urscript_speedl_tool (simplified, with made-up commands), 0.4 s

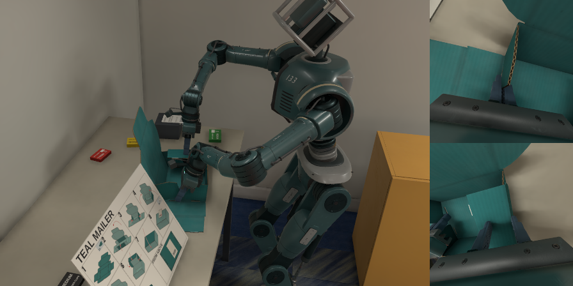R -85 885 1513, -11 99 -9, -3 8 100, 42. L -102 969 1307, -41 91 -2, -4 0 100, 3. Base. Camera 986, 1 49 87, 100 -3 0

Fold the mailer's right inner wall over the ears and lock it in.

right: speedl(in_tool([-0.005, 0.019, -0.003, 0.16, -0.19, 0.05]), a=5)
right: rq_move(139)
left: speedl(in_tool([-0.006, -0.001, 0.011, -0.03, 0.01, 0.04]), a=5)
left: rq_move(254)
set_base([0.000, 0.000, 0.000])
